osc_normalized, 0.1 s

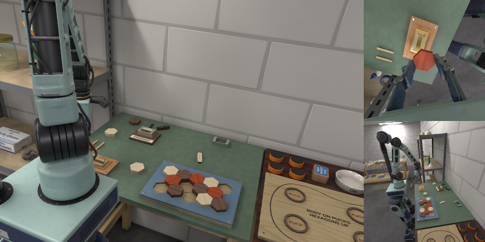R 282 155 104, -1 1 -100, -83 -55 0, 51. Base. Camera -383 -426 657, 84 27 -47, 35 -93 8

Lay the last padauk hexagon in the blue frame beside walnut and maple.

[0.028, -0.150, 0.006, 0.000, 0.000, 0.000, 0.40, 0.000, 0.000, 0.000]
